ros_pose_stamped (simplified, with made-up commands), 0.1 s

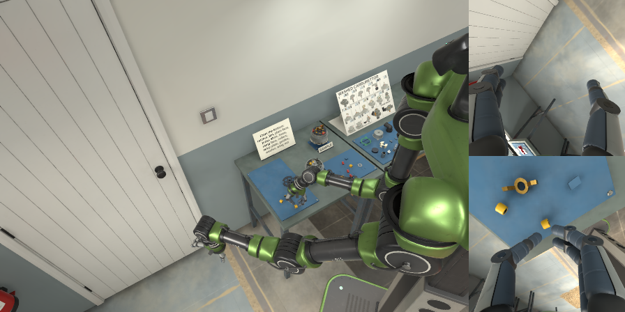R 471 -243 887, 0 0 -100, -93 -37 0, 15, tips 0 -16 146, 12 15 146, -12 16 147. L 727 221 1018, 48 0 -88, -88 0 -48, 126, tips 0 75 145, 12 -74 147, -12 -74 147. Base. Camera 211 614 2184, 40 -58 -71, -89 -43 -15
right_pose: {position: {x: 0.4710, y: -0.2431, z: 0.8867}, orientation: {x: -0.828, y: 0.561, z: 0.000, w: 0.001}}
right_gripper: {position: 0.0148}
right_thumb: {thumb_x: 0.0000, thumb_y: -0.0165, thumb_z: 0.1457}
right_index: {index_x: 0.0115, index_y: 0.0152, index_z: 0.1461}
right_middle: {middle_x: -0.0115, middle_y: 0.0157, middle_z: 0.1468}
left_pose: {position: {x: 0.7270, y: 0.2208, z: 1.0183}, orientation: {x: -0.685, y: 0.685, z: -0.174, w: 0.175}}
left_gripper: {position: 0.1261}
left_thumb: {thumb_x: 0.0000, thumb_y: 0.0752, thumb_z: 0.1454}
left_index: {index_x: 0.0115, index_y: -0.0741, index_z: 0.1465}
left_middle: {middle_x: -0.0115, middle_y: -0.0741, middle_z: 0.1465}
base: {forward: 0.0000, left: 0.0000, turn_left: 0.000}

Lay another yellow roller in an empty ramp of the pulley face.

right_pose: {position: {x: 0.4719, y: -0.2432, z: 0.8741}, orientation: {x: -0.813, y: 0.583, z: 0.001, w: 0.001}}
right_gripper: {position: 0.0202}
right_thumb: {thumb_x: 0.0000, thumb_y: -0.0195, thumb_z: 0.1458}
right_index: {index_x: 0.0115, index_y: 0.0182, index_z: 0.1471}
right_middle: {middle_x: -0.0115, middle_y: 0.0177, middle_z: 0.1468}
left_pose: {position: {x: 0.7270, y: 0.2207, z: 1.0183}, orientation: {x: -0.685, y: 0.685, z: -0.174, w: 0.175}}
base: {forward: 0.0000, left: -0.0001, turn_left: 0.000}
